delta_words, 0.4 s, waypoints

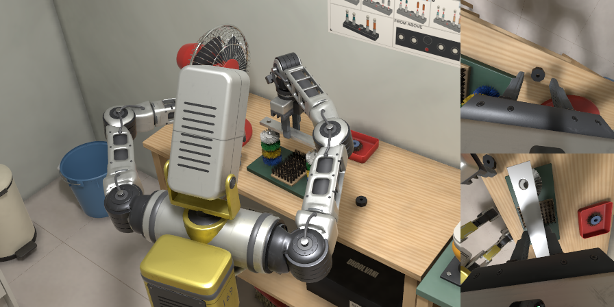R 50 1081 1448, 0 100 -1, 69 1 73, 31. L -142 1205 1493, 0 100 0, -86 1 51, 52. Base. Camera 1247, -7 62 78, 99 11 0

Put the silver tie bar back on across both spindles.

R left 1 down 15 tipaway 0 close 31 L left 2 down 20 tipaway 1 B500500500
